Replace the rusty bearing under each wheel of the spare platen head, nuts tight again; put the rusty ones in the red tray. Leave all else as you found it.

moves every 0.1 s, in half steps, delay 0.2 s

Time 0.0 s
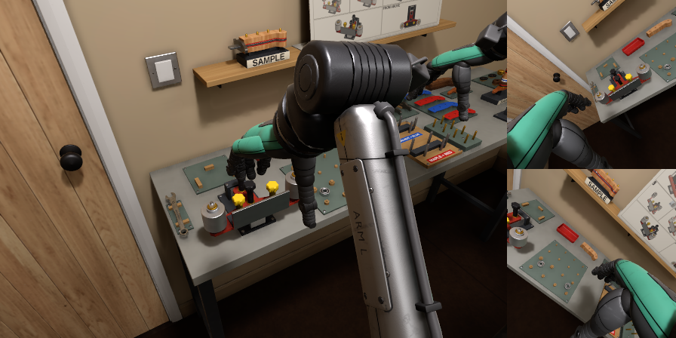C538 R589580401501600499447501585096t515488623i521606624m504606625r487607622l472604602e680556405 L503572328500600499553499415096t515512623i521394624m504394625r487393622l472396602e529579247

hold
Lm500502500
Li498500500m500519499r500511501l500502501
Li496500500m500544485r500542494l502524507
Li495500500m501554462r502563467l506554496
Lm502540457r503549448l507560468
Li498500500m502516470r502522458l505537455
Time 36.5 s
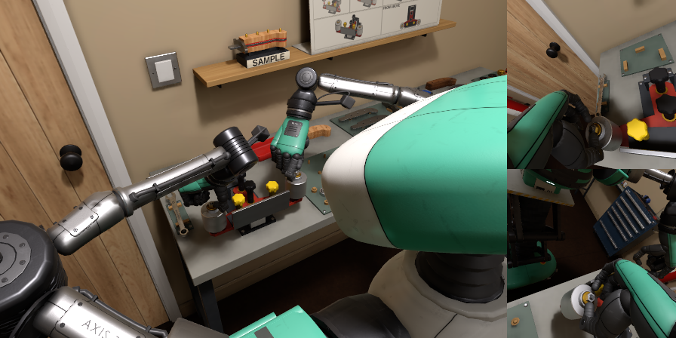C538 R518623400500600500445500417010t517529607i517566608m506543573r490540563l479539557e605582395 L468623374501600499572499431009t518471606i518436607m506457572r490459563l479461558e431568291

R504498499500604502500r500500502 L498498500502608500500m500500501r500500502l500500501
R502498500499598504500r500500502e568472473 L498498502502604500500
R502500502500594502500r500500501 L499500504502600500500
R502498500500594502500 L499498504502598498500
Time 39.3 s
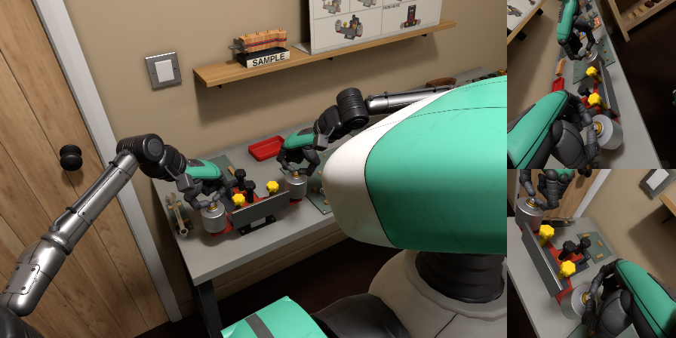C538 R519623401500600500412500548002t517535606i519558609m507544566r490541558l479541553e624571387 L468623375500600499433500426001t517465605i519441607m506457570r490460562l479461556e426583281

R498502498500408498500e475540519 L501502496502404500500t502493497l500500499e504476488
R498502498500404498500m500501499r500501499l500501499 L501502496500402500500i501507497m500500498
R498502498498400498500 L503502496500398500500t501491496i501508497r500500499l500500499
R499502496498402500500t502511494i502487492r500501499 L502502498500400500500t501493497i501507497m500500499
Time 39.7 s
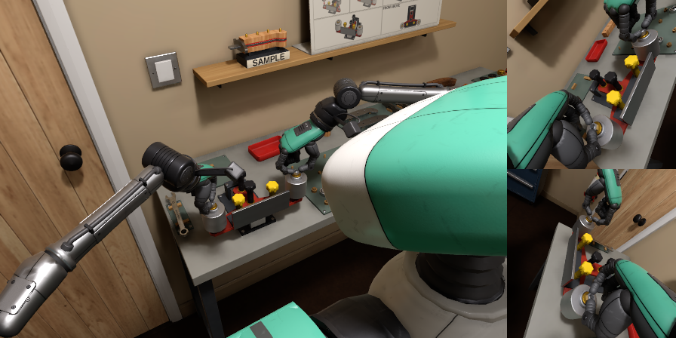C538 R518623400500600501404501473002t517535606i519558609m507544564r490542557l478542551e621580391 L467623374500600500506500400001t517465606i518441607m506456568r490459560l478460555e426577276

R498502498498432500500t501504498i501495497r499500500e448510515 L502502500500432502500t501497499i501502499m500499500
R498502498498470500500t500499500i501500500m500499501l500499501 L502502502500470502500t501500500i500499500m500500501r500500501l500500501e507486525
Ri501501500r500499501 Lt501501500i500498500m500500501
Rt500498500i500503500 Lt501502500i499497500
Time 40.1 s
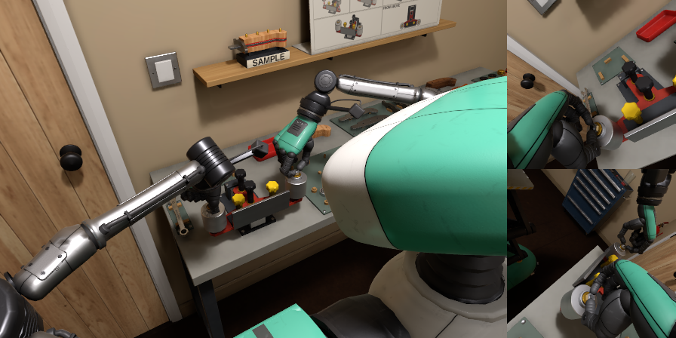C538 R518623400500600500428500430003t518534606i519558608m507545563r490542556l478542551e611583394 L468623374500600500553500415001t516465606i519441607m506456567r490459560l478460554e428573284

Rt500497500i500503500 Lt501503500i500497500
R500500500t500494500i499506500m500500501r500500501 L500500500t501504502i500496500
Rm500499505r500500502l500500503 Lt500503500
R502498500500506500500t500499500i499503499m500500506r500499506 L500498498500506500500t500502500m500500503r500500502l500500501
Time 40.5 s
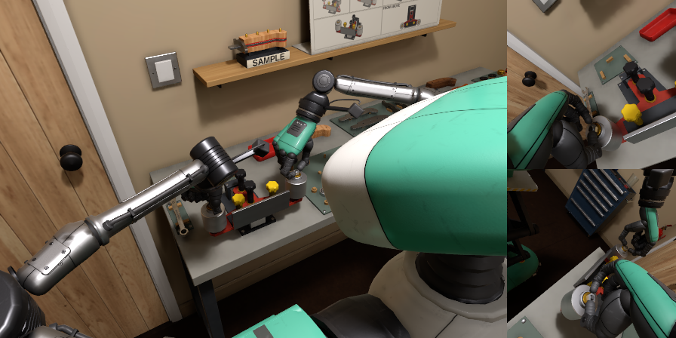C538 R518623400500600500428500430007t517531606i519561609m507544564r490541557l478541552e611583394 L468623374500600500553500415006t517468606i518438607m506456568r490459561l478460555e428572285

R502498500500544500500i499501499m500500506l501499503 L500498500500542500500i499499500m500500504r500501503l500500502
R502500500500586500500m500500505r500500503l501497504 L500500500500584500500m500500505r500501503e487524444
R504498501500604500500r500500502l501498504 L500500500500602500500r500500502l500500502
R504496499502604502500m500500502r500500502 L500498500502602500500r500500502
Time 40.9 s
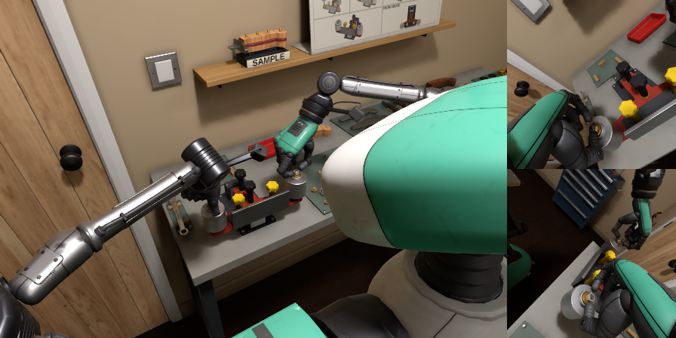C538 R518624400501600500410501456011t517529606i518565608m507543572r490540563l478540556e618581392 L468623375500600499525499403009t518470606i518435607m506456572r490460564l478460557e427575279

R502500498500600502500r500500502 L500498502502600500500
R502500500500596502500r500500502l500500501e518464484 L497498506502598498500m500500501l501501502
R502500500500596502500 L499500506502596498500r500500501
R500498498500600502500 L502500502502598498500l501501501
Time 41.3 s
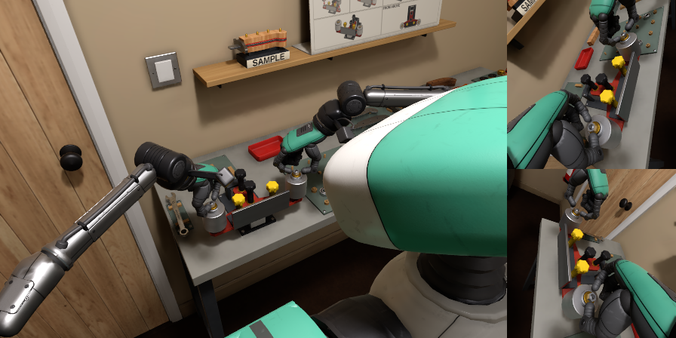C538 R519623400501600500402501520011t517529606i518565608m507543574r490540565l479539559e625577388 L468623374499600499462499408010t518470606i518435607m506456574r490460565l478460558e426579275

R500498498500604502500t500502500i500497500m500500501 L502498500502602500500t500497500i500502500
R500500500500610500500t500505500i500495500e424454512 L502500500500608500500t500495500i501504500
R500500500500606500500 L502500502500604500500i501504500
R500498500500568500500i501495500 L502500502500566500500i500505500
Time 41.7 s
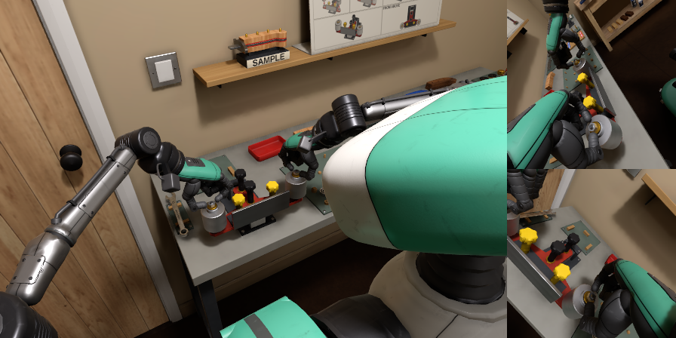C538 R519623400500600500441500581009t517530606i518564608m507543574r490540566l478539559e621570388 L468623375500600500410500457008t518469606i518436607m507456574r490460566l479461560e426583285

Ri501495500 Li500504500
Rt500499500i501495500 Lt500499500i500499500
R502500498500490498500t500500499i500498498 L498500498500488500500t500498500i500499500
R500502498500454498500t501506497i501492495m500500497r500500498l501501498e543514496 L496500499500452500500t500497500
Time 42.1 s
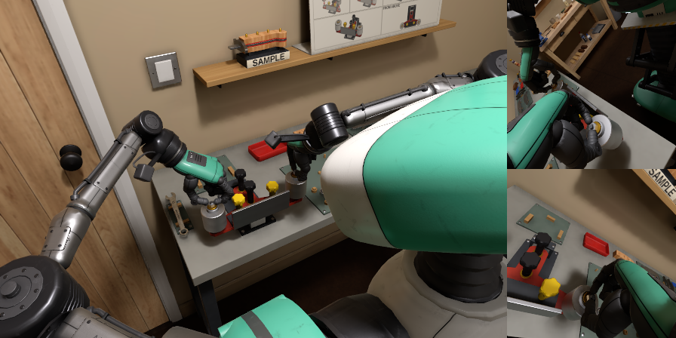C538 R519623400499600500478500598003t517533606i519559608m507543574r490540566l478539559e609564390 L469623375500600500400500495002t518465606i518440608m507456574r490460566l479461560e430585297

R500500498500416498500t501512494i502488492r500500497 L498500500500414500500t500500499i500503499
R500498498500398498500t502513493i503487492m500500497r500500497l501501497e578536488 L498498498500396500500t500499498i500505498m500500498r500500498l500500498
R500498500500394500500t502514493i503485492m500500497r500500497 L499498496500392500500i501505498m500500497r500500497
R500498500502398500500i503485491m500500497r500500497l500500498 L499498496500396500500t501497499m500500497e493482434
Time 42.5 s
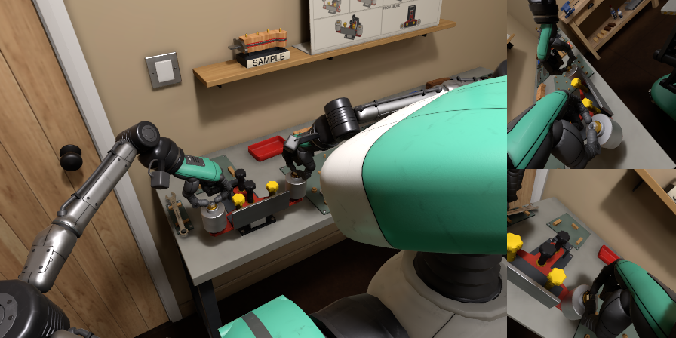C538 R519623400501600500440501580002t517534606i518558608m507543572r490540564l479540557e617568389 L468623376500600499411500454001t517464606i518439608m507456574r490460566l479461560e427585289

R500500500502402500500m500500497r500500497l500500498 L501500496502400500500m500500498r500500498l500499498
R498500500500404500500t502514492m500500497r500500497l500500498 L501500496502400500500t501496499i500504499m500500498r500499498
R498500500500404500500 L503500496500400500500t501495498m500500498l500499498
R498500498500402500500i502485491m500500497r500501497l500501498 L503500496500400500500i501505498r500499498e507474525
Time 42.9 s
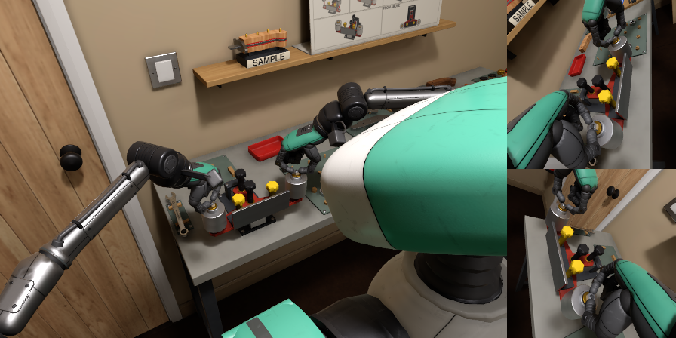C538 R518623400501600500401501510002t517534606i519558608m507543568r490540560l479540554e625577388 L467623375500600499476499403001t517464605i518441607m507456570r490459563l479460557e425581275

R498500498500398500500e444532525 L502502498500396500500t502494497i501506497m500500498
R498500498500394500500 L502502498500392500500t502493497l500500499
R498500500500394500500t502515491m500501498r500501499l500501499 L502500498500390500500e528460589
R498500498500394500500 L504500501500390502500t502491496i501507497m500500499r499500499
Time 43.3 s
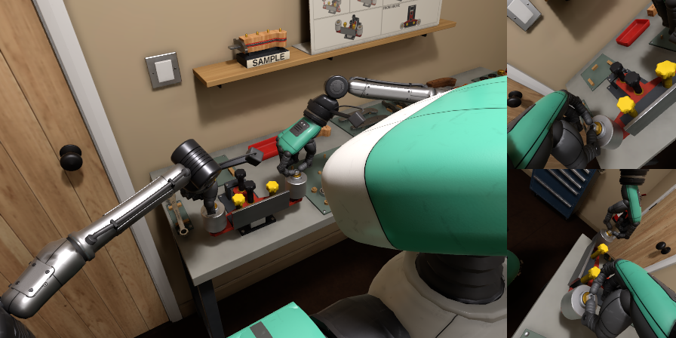C538 R518623400500600500420501440002t517534606i519558608m507543565r490541557l478541552e614583393 L468623374501600500549499413001t516465606i518441607m507456568r490458561l478460555e428575284

R498500498500396500500t502514492i503486491e402496509 L504500501500392502500t503491496l500500499
R498500498500422498500t501507496i501493496 L502500502500418502500t502496498i501503498e537482574
R498500500502462498500t501500500i501500500m500499501r500499500 L502500502498460502500t501500500i500499500m500500501r501500501l500500501e522482535
Rt500499500i500501500 Lt501501500l500500501
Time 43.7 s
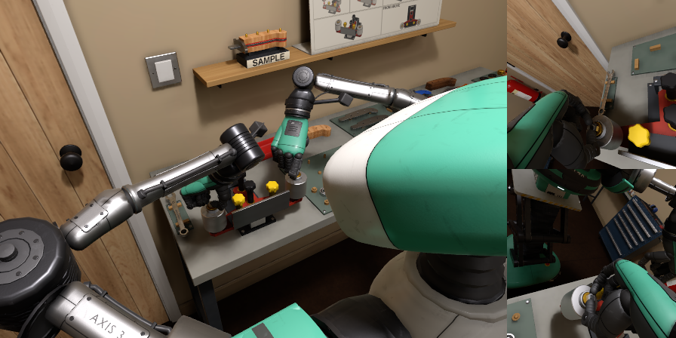C538 R518623400500600499474499404002t518534606i518557608m507544563r490542557l478542551e599584396 L468623374500600501593500463001t516465606i518441607m507456567r490459560l478460554e433570298

Rt500498500i500502500 L500500502500498500500t500502500i499498500
Rt499497500i499503500 Lt500503501i500497500
R500502500500500500500t499496500i499504500 Lt500504501i500496500
R500500500t499496500i499506500m500500504r500500503l500498503 Lt500503500m500500501r500500501l501500501
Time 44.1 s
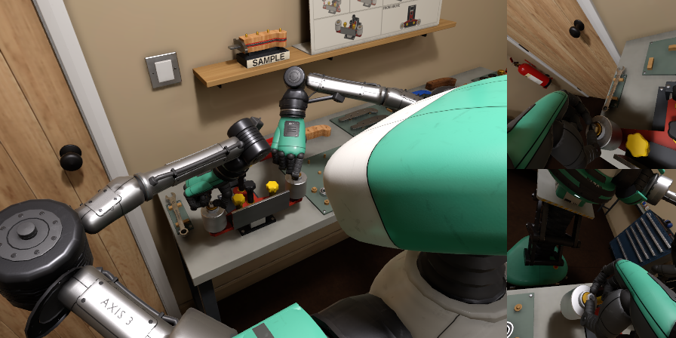C538 R518623400500600500483500402005t518532606i518560608m507543564r490541557l478542551e594583395 L468623374500600500596500473004t516467606i518439607m507456568r491459561l478460555e436568303

Rt500498500m500500506r500499504l500499503 Li499497500m500500503r499500502l500500502
Ri500502499m500500506r500499507l500499504 Lt501502500m500500504
Rt500501500m499500506 Lm500500504r499500502l500500502
R500498500r499501503 Lr500500502
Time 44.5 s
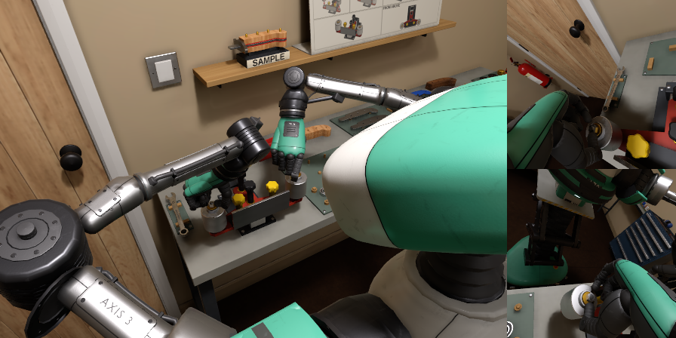C538 R518623400500600500483500401011t517528606i517565608m507543569r491540560l478540554e594583395 L468623374500600500596500473009t516470606i518436607m507456570r490459562l478460557e436568303

Rr500500502l500500502
Rr500500502 Lm499500501r500500501l501501501
Lr500501501
Rl501499502 Lm500500501
R500500500500510500500l501499502 L500498498500510500500r500501501l500500501
R502500500500548500500 L500500500500550500500e480502457
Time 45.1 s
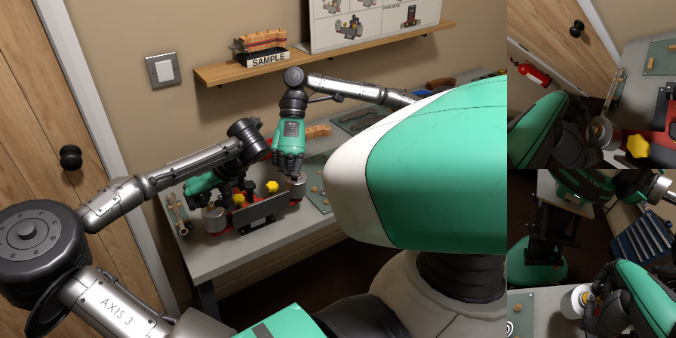C538 R518623400500600500483500401010t517529606i518565608m506543573r490540566l478540558e594583395 L468623374500600500596500473010t517471606i518435607m506456574r490459565l479461559e436568303

R504500501500588500500m500500501e587498496 L500500500500590500500
R504498501500606502500 L500498498500610500500
R502496500500608502500e595484481 L498496500502612500500
R502498500500606502500 L498500500502610500500
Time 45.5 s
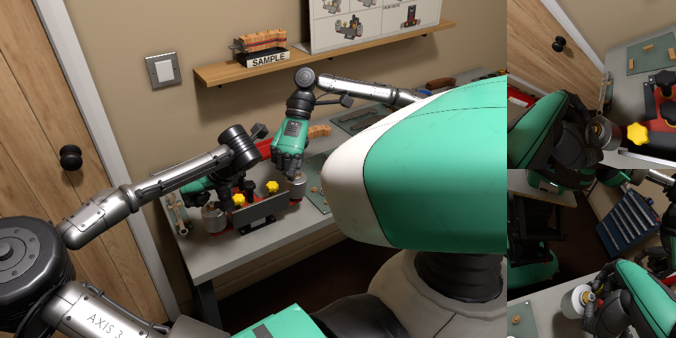C538 R518623400501600500443501418010t517529606i518565608m506543574r490540566l479539559e608583394 L468623374500600499575499434010t517471606i518435607m506456574r490460566l478461560e430571289

R502498502500604502500 L498500502502608500500e485534431
R504500501500600502500 L499500504502604500500
R504500501500596502500 L499498504502600498500
R502498498499594504500e521466483 L500500502502598498500
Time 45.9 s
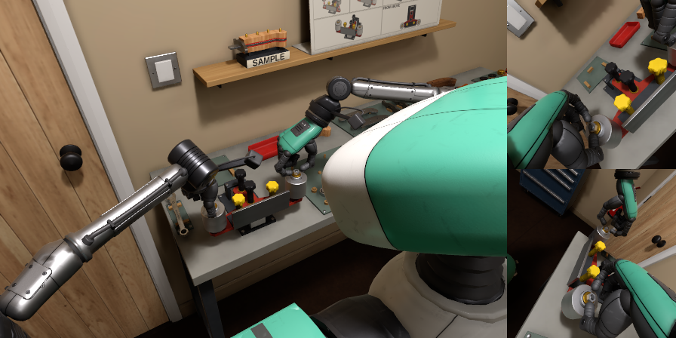C538 R518623400501600500402501481010t517529606i518565608m506543574r490540566l479539559e623578389 L468623374499600499505499400010t517471606i518435607m506456574r490460566l478461560e426578276

R500498498500594502500 L500500502502598498500
R502498498500598502500 L500500502502600498500
R502500498500604502500 L500500502500606500500
R500500500500608502500e430456511 L501500504500612500500
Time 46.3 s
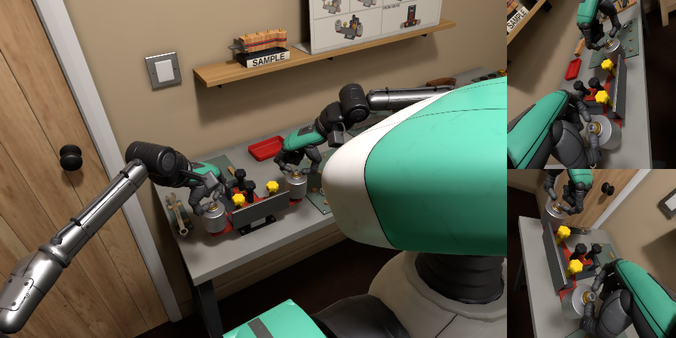C538 R519623400500600500409500541010t517529606i518565608m506543574r490540566l479539559e626573387 L468623375499600499444499417010t517471606i518435607m506456574r490460566l478461560e426581277

R500500500498610500500 L504500503502614500500
R500500498498610500500t500505500i500495500e396460508 L504500501502612500500t500495500i500504500
R501500496498610500500 L504500499500612500500
R500500498500588498500i500495500 L502500500500592502500i500505500
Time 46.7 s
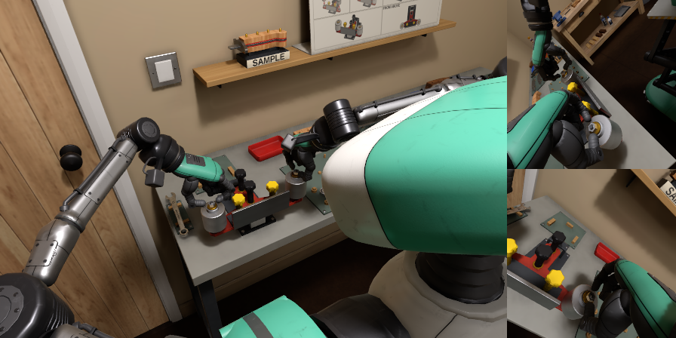C538 R519623400499600500464500593010t517529606i518565608m506543574r490540566l479539559e613565389 L468623375500600500402500482010t517471606i518435607m506456574r490460566l478461560e428585293

R500500498500546498500i500495500 L502500500500548502500i500505500
R500500498498512498500t500499500i500495500e484494498 L502500498500512502500t500499500i500505500
R501498496498498498500t500497500i500499500 L500498498500496502500t500499500i500499500
R500500498500478498500t501503498i501496497m500501499r500500499l500500499 L498500500500476502500t500498500
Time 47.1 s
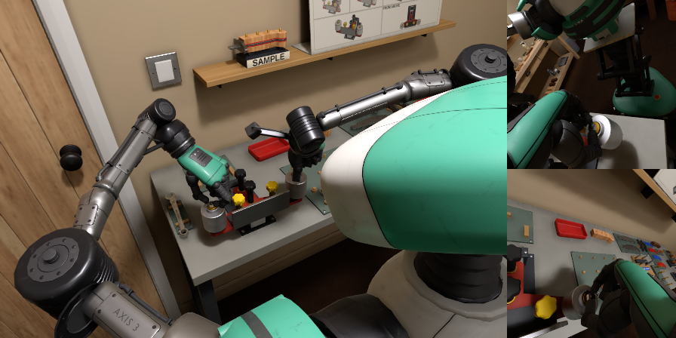C538 R519623400499600501523500597003t517534606i518560608m506543574r490540566l479539559e597561390 L469623375501600500410501543003t517466606i518440608m506456574r490460566l478461560e435586309

R500502500500440498500t501510495i502490493m500500497r500500497l500500497 L496502499498438500500t500497500e474498452
R500500500500412498500t502514493i503486491m500500497l501500497 L496500499498408500500t500497500
R500498500502404500500m500500497r500500497e592524494 L498498498500396500500t501498498i501505498m500500499l500500499
R500498500500402500500t502514493i503485492m500500497r500500497l501501498 L498498498502394500500m500500498r500500498l500500498
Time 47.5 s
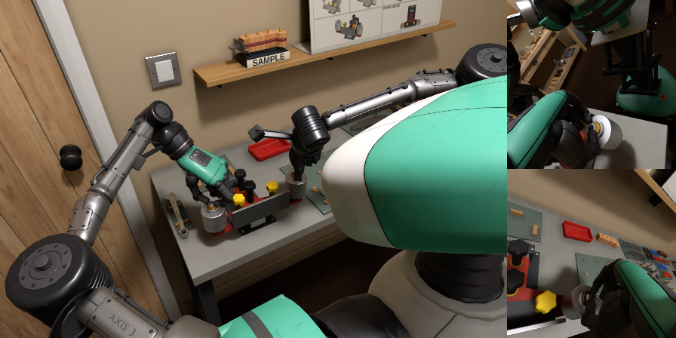C538 R519623400500600500494500600002t517534606i518558607m506543572r490540564l479539557e606563390 L468623375500600499401500514001t517464607i518439608m506456574r490460566l478461560e431585300

R500498500500402500500m500500497r500500497l500500498 L498498498502392498500m500500497e478488408
R500498500500402500500m500500497r500500497l500500498 L496500497500394498500t501497498m500500497r500499498l501500498
R500500498502404500500t502514492m500500497r500500497l500500498 L499500496500396498500t501496498r500499498l501500498
R498500498502406500500 L499500496500398500500t501495498i501505498m500500498r500499498
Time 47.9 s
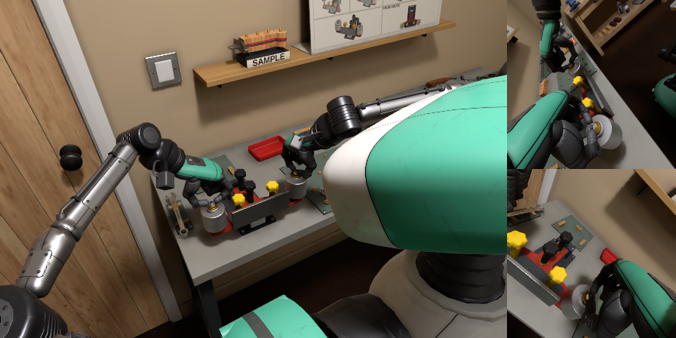C538 R519623400501600499436501577001t517535606i519558608m506543569r490540561l479540555e620568388 L468623375499600499414499448002t517465606i518440607m507456572r490460564l478461558e426584285

R498500500500408500500m500500497r500501498l500501498 L499500496502400500500i501506498m500500498r500500498l500499498
R498500500498406500500e488524511 L501500496502400500500t501494497i501507497m500500498r500500498e501478494
R498500498500404500500 L501500496500396500500t501493497
R498500498500402500500m500501499r499501499l500501499 L501500496500394500500
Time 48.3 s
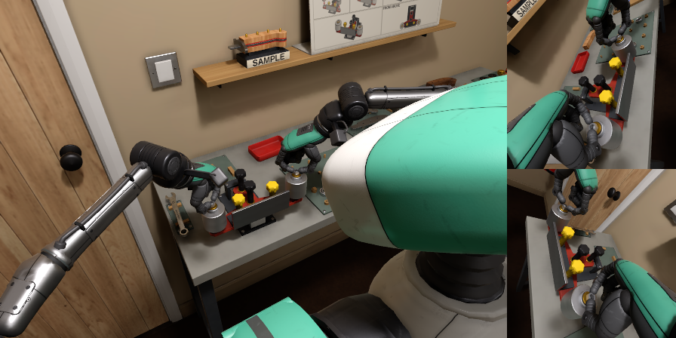C538 R518623400500600500400500509001t517535606i518558608m506543565r491540558l479540552e625577389 L468623375500600500481500402002t518465606i519440608m507456569r490459562l479460555e426580275

R498500498500402498500 L502500498500394500500t501492496i501508496m500500499r500499499l500500499e517466569
R498500498500412500500t502509495i502490495 L502500498500408500500t501494497i501506497
R500500498500448500500t500502499i500497499m500499500r501500500l500499500 L500500500500446502500t500499499i500501499r500501500l500500501
R500500498502482500500t500499500i500501500m500499501r501499501l500499501 L500500500500480502500t500501500i500499500m500500501r500501501l500500501
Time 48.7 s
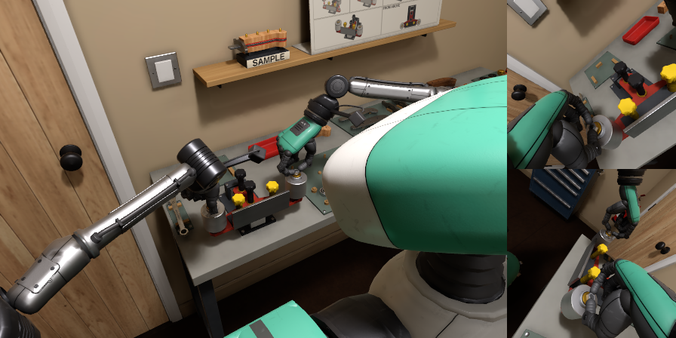C538 R518623400501600500419500442002t517535606i519558608m506544563r490541557l478541551e613582393 L468623374501600500554499416002t517465606i518440607m507456568r490459560l478459554e428574287

Rt500499500i500502500 Lt500501500i500498500
Rt500498500i500503500 Lt501502501i500497501
R500500500500500500500t500497501i499503500 Lt501503500i500496500
Rt500494501i499505500m500500502r500500502l501500502 Lt500503500
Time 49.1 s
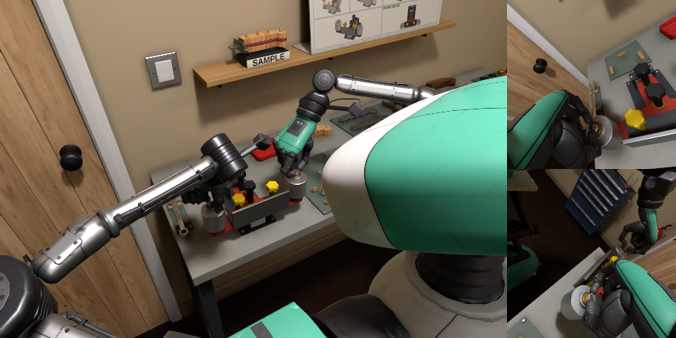C538 R518623400500600500428500430003t517533606i519559608m506543564r491540558l478540552e611582394 L468623374500600500567500426003t517466606i518440607m507456568r490459561l478460555e429573289

Rt500497500m500500506r499500503l501499504 Lm500500502r500500502l500500501
R500498500500502500500m500500506r500499503l500499503 Lt499502500i499499500m500500504l501501503
R500498500500528500500i500501499m500500506r499501504e523486493 L500498500500534500500t500502500m500500504r500500502
R502500502500566500500m500500504r500501504l500500502 L500500502500580500500m500500503r500500502l501501503
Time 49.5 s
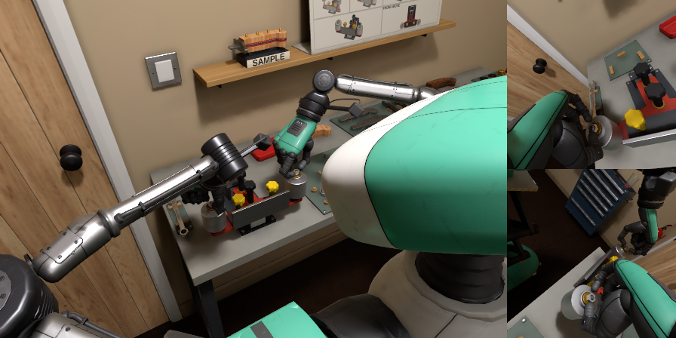C538 R518623400500600500428500430011t517529607i518565608m506543568r490540560l479540555e611582394 L468623374500600500567500426008t517469606i518436607m507456570r490459562l478460556e429573289

R504500501500586502500m500500503e540492487 L500500500500604500500r500500502e482528425
R502498498500586502500r500500502e558480477 L498498500502606500500r500500502
R504500499500584502500r500500502l500500502 L500496502502602500500
R504496501500582502500 L499496504502600498500m500500501
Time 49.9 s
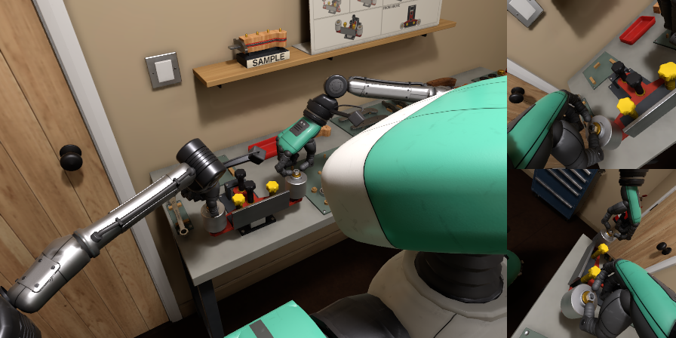C538 R518623400501600500407501463010t517529607i518565607m506543573r490541564l478539557e619580391 L468623374500600499526499403010t517471606i518435607m507456573r490460565l479461559e426577279

R502502500500580502500 L499500504502600498500
R500500500500582502500l501500501 L499500504502602498500e499530534
R502500498500586500500 L502500502502604500500
R502498498500590500500e467460502 L502500500502608500500
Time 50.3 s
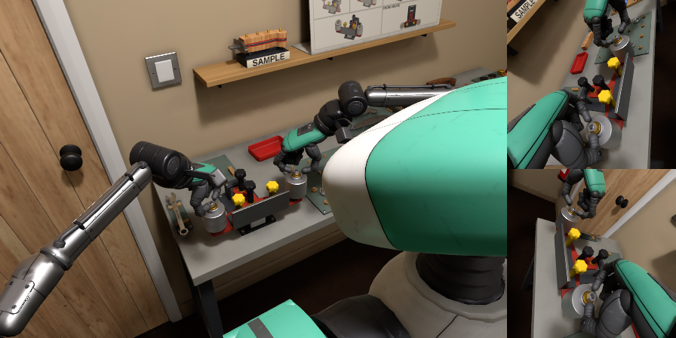C538 R519623400500600500405500530010t517529607i518565607m506543574r490541566l478539559e626573387 L468623375499600499446499416010t517471606i518435607m507456574r490460566l479461560e425583279

R500498498500594502500t500502500i500499500 L502500502500614500500t500499500i500501500
R500500500498596502500t500505500i500495501 L504500503500616500500t500495500i500504500
R500500500498594500500e418460509 L504500501500614500500e537500600
R500498500500564498500i501495500 L502500500500578500500i501504500
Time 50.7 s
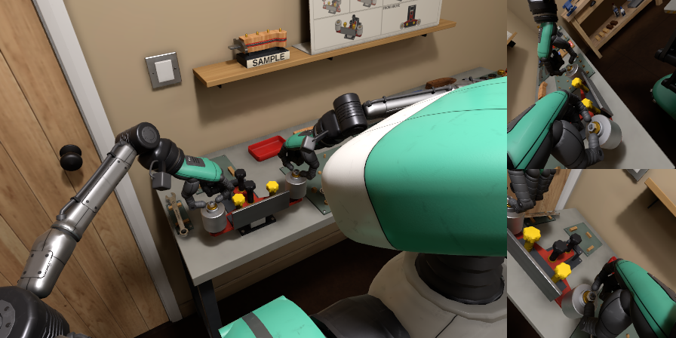C538 R519623400500600500437500577010t517529607i518565607m506543574r490541566l479539559e620567388 L468623375500600500404499471010t517471606i518435607m507456574r490460566l479461560e427586291

R500498498500526498500i501494500 Li501504500
Rt501498500i501494500 Lt500499500i500502500
R500500498500494500500t501499499i500498499 L500498498500494502500t500498500i499499500
R500500498500464498500t501505497i501493495m500501499r500500498l500500499 L498500500500460502500t500497500
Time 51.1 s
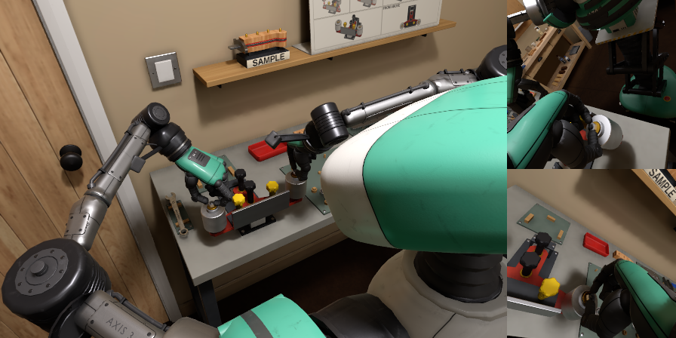C538 R519623400500600500478500598003t517533607i518559609m506543574r490541566l479539559e609562389 L469623375501600500404501526003t517466606i519440608m507456574r490460566l479461560e433587305

R500500498500428498500t501512494i502488492m500500497r500500497l500500497 L496500499500420500500i500499500
R500500498500406498500t501514493i503486491m500500497e576536490 L498500498500398500500t501498498i501504498m500500499e468496409
R500500498500400500500m500500497r500500497l501500497 L499498496500392500500i501505498m500500498r500500499l500500498
R500500498500402500500t502515492i503485491m500500497r500500497 L499498496500392500500t501499499m500500497r500500498
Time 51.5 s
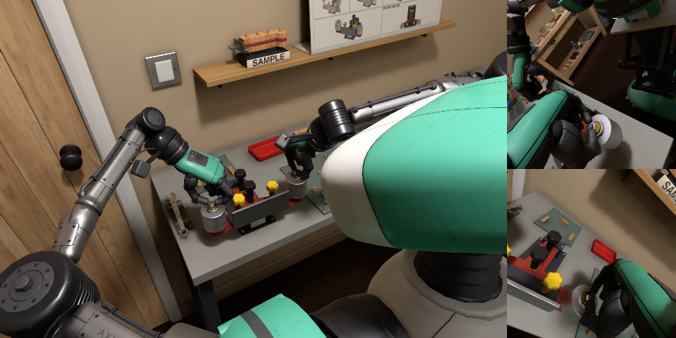C538 R519623400500600500446501584002t518534606i518558608m506543572r490541564l479539557e619567388 L468623375500600500401500488001t517464606i518438608m507456574r490460566l479461560e428587293

R500500498502404500500m500500497l501501498 L498500498500394498500r500500497e488486424
R500500498502408500500t502514492m500500497r500500497l500500498 L499500496502398498500t501497499i501505498m500500498l500499498
R498500498500410500500 L499500496502402500500t501496498m500500498r500499498
R498500498498408500500m500500497r499500497l500500498 L501500496500402500500t501495498i501505498m500500498l500499498
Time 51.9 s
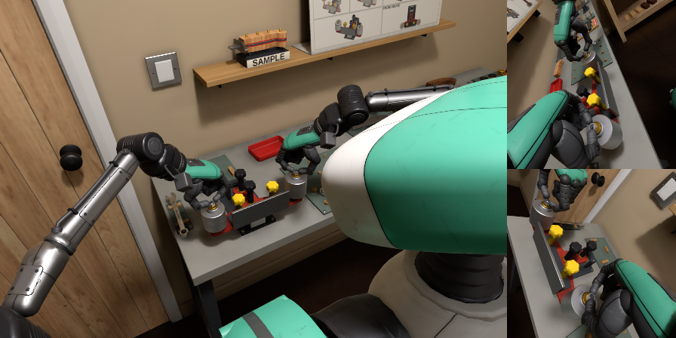C538 R518623400501600500404501528001t518535606i519558608m506543568r491540561l479540555e626574388 L468623375500600499439499421002t518465606i518440607m507456571r490460563l479461558e425584277

R498500498500406500500e459522521 L501500496500398500500t501495498i501506498m500500498r500499498
R498500498500406500500 L503500496500396500500t501494498
R498500498500404500500m500501498r500501498l500501499 L503500496500394500500t501493497i500507497m500500498l500500499e511468554
R498500498500402500500 L502502498500392500500t502492496i501508496r499500499
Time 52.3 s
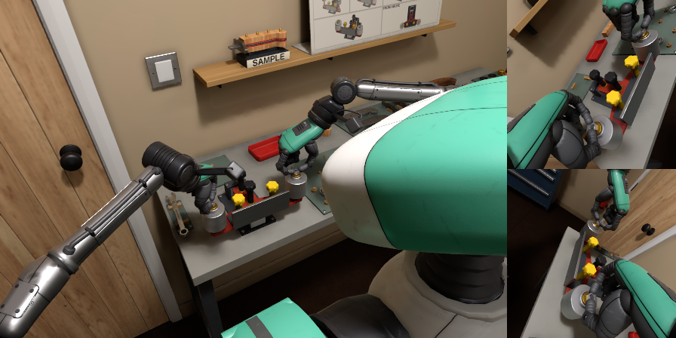C538 R518623400501600500405501469001t518534606i519558608m506543565r490540558l479540553e620579391 L468623374500600499498499400001t517464605i519441607m507456569r490459561l478460555e425581276

R500500498500400500500e409504516 L502500498498392502500
R500500498500418500500t501508495i501491495 L502500500498412502500t501495498i501504498
R500500498500458500500t500501500i500499500m500500501r500500501 L502500500500452502500t500499500i500501500m500500501r501500500
R500500500502488500500t500499500i500501500 L502500500500484502500t501500500i499498500
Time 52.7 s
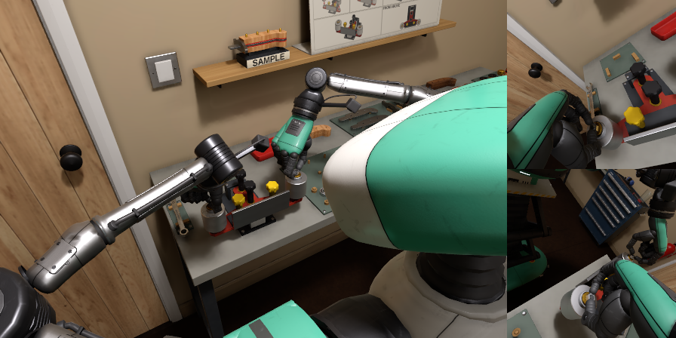C538 R518623400500600499456499410002t517534606i519558608m506544563r490541557l478541552e600581395 L468622374501600500575499434001t517465606i519442607m507456567r490459560l478460555e430574294

R500500500502498498500t500498500i500502500 Lt501501500i499497500
Rt500497500i500502500 Lt501503500i500497500
Rt500497501i500503500 Lt500504500i500497500
Rt500496500i499506499m500499503r500500502l500499502 L500500500t500504500i500497500m500500501r500500502l500500501
